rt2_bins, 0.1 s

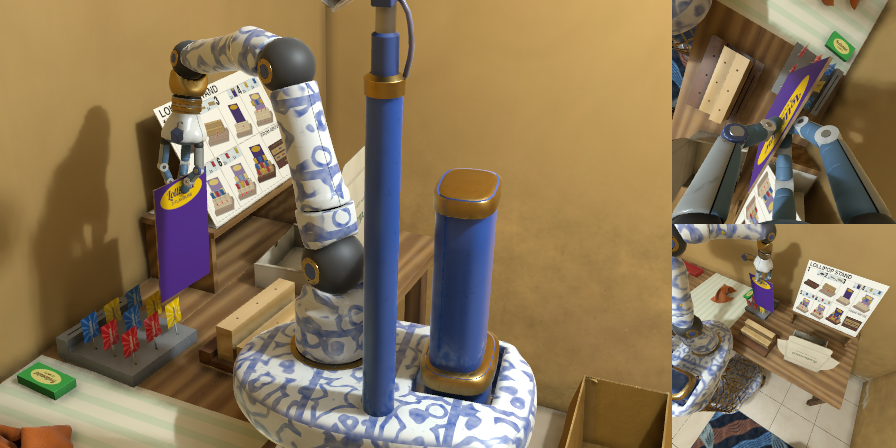R 441 -189 359, 6 22 -97, 97 -23 1, 0, tips 0 -10 146, 5 4 146, -5 4 146. Base. Camera -335 1268 1038, 27 -86 -43, -96 -29 0

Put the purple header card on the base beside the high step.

0 112 123 120 128 128 128 227 128 128 128 128 128 128 128 128 128 128 128 128
